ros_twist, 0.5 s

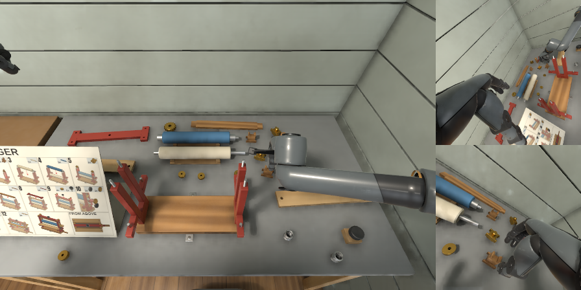R 544 -188 99, 0 -1 -100, 96 -27 0, 44, tips 17 16 123, 26 77 125, 6 77 124, -15 77 121. L 370 349 525, 1 -1 -100, -82 57 -1, 96, tips 17 13 122, 29 -106 123, 6 -107 125, -18 -107 121. Base. Head 0 50. Camera 127 0 686, 64 0 -77, 0 -100 0

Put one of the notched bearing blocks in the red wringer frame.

right_twist: {linear: {x: 0.009, y: 0.014, z: -0.068}, angular: {x: 0.02, y: 0.00, z: 0.00}}
right_gripper: {position: 0.045}
right_thumb: {thumb_x: 0.000, thumb_y: 0.000, thumb_z: 0.000}
right_index: {index_x: 0.000, index_y: 0.000, index_z: 0.000}
right_middle: {middle_x: 0.000, middle_y: 0.000, middle_z: 0.000}
right_ring: {ring_x: 0.000, ring_y: 0.000, ring_z: 0.000}
left_twist: {linear: {x: 0.000, y: 0.000, z: 0.000}, angular: {x: 0.00, y: 0.00, z: 0.00}}
left_gripper: {position: 0.096}
left_thumb: {thumb_x: 0.000, thumb_y: 0.000, thumb_z: 0.000}
left_index: {index_x: 0.000, index_y: 0.000, index_z: 0.000}
left_middle: {middle_x: 0.000, middle_y: 0.000, middle_z: 0.000}
left_ring: {ring_x: 0.000, ring_y: 0.000, ring_z: 0.000}
cmd_vel: {linear: {x: 0.000, y: 0.000}, angular: {z: 0.000}}
head: {pan: 0.00, tilt: 0.00}
